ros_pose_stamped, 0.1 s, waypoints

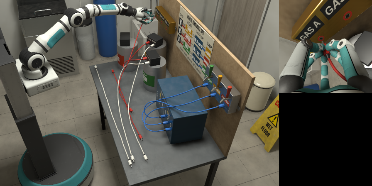R 989 93 406, 88 -19 -44, -40 21 -89, 13, tips 0 -13 142, 13 -5 141, 11 11 142, -11 10 142, -12 -4 140. Base. Camera -143 -1522 1452, 39 62 -68, 85 -53 0
pose: {position: {x: 0.9892, y: 0.0932, z: 0.4056}, orientation: {x: -0.491, y: 0.691, z: -0.391, w: 0.359}}
gripper: {position: 0.0132}
thumb: {thumb_x: 0.0000, thumb_y: -0.0135, thumb_z: 0.1417}
index: {index_x: 0.0129, index_y: -0.0047, index_z: 0.1414}
middle: {middle_x: 0.0113, middle_y: 0.0110, middle_z: 0.1421}
ring: {ring_x: -0.0108, ring_y: 0.0097, ring_z: 0.1415}
little: {little_x: -0.0120, little_y: -0.0038, little_z: 0.1405}
base: {forward: 0.0000, left: 0.0000, turn_left: 0.000}

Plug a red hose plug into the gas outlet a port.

pose: {position: {x: 1.0003, y: 0.0898, z: 0.4090}, orientation: {x: -0.490, y: 0.693, z: -0.389, w: 0.358}}
gripper: {position: 0.0108}
thumb: {thumb_x: 0.0000, thumb_y: 0.0065, thumb_z: 0.1268}
index: {index_x: -0.0160, index_y: 0.0047, index_z: 0.1164}
middle: {middle_x: -0.0099, middle_y: -0.0136, middle_z: 0.1162}
ring: {ring_x: 0.0101, ring_y: -0.0142, ring_z: 0.1166}
little: {little_x: 0.0148, little_y: 0.0049, little_z: 0.1176}
base: {forward: -0.0002, left: 0.0009, turn_left: 0.000}
